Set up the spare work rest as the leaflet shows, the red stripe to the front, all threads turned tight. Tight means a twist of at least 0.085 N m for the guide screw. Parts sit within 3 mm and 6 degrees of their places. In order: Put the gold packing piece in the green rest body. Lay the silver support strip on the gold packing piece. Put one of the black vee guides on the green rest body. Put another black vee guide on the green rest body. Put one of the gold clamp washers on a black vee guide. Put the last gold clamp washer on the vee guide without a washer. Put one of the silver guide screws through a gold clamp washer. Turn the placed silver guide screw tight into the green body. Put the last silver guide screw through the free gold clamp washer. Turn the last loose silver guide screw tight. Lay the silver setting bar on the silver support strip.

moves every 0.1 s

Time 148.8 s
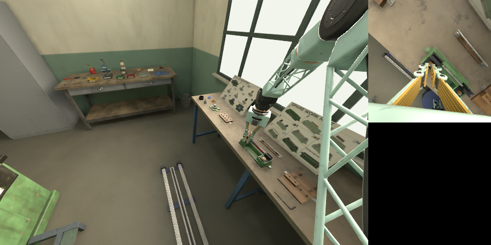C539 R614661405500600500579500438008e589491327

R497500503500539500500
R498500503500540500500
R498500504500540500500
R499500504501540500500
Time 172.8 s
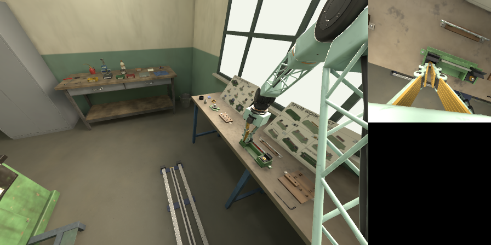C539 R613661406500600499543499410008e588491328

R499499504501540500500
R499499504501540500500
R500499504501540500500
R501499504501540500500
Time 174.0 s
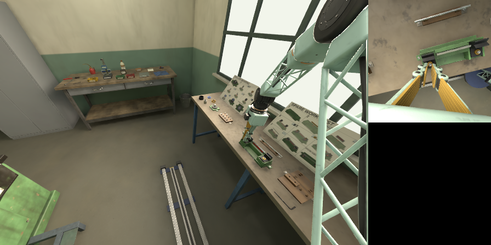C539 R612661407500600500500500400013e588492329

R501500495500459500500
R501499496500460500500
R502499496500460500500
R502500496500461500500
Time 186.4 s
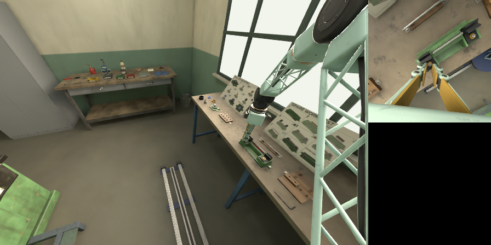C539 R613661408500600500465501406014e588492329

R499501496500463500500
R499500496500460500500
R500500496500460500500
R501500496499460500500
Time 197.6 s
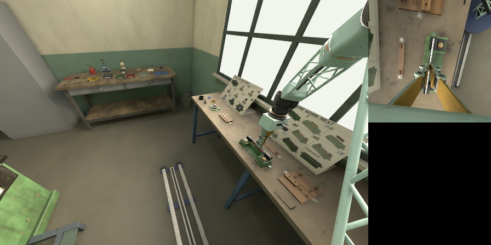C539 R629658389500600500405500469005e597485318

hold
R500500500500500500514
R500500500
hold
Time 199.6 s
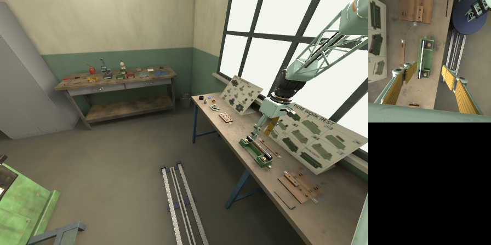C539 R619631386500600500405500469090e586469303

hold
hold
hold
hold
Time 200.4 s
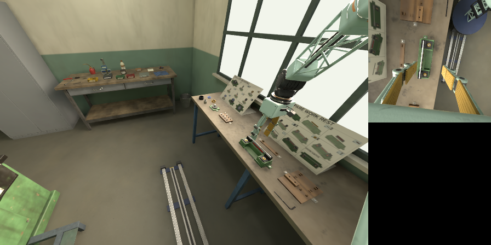C539 R619631386500600500405500469090e586469303

hold
hold
hold
hold
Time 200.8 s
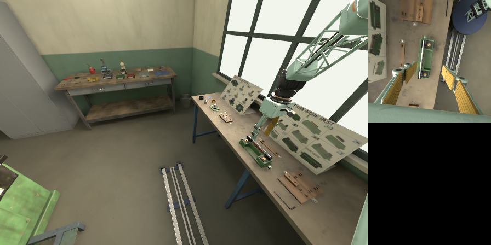C539 R619631386500600500405500469090e586469303

done
